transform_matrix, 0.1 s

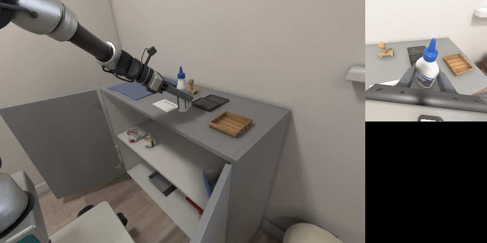R 659 -42 453, 74 -33 -58, -41 -91 0, 60. Camera 199 -533 730, 57 65 -51, 72 -69 -7
matrix: 0.532 -0.408 0.742 0.659 -0.241 -0.913 -0.329 -0.042 0.812 -0.004 -0.584 0.453; gripper: 0.060

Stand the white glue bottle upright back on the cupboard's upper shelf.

matrix: 0.532 -0.413 0.739 0.648 -0.243 -0.911 -0.334 -0.041 0.811 -0.002 -0.585 0.456; gripper: 0.056
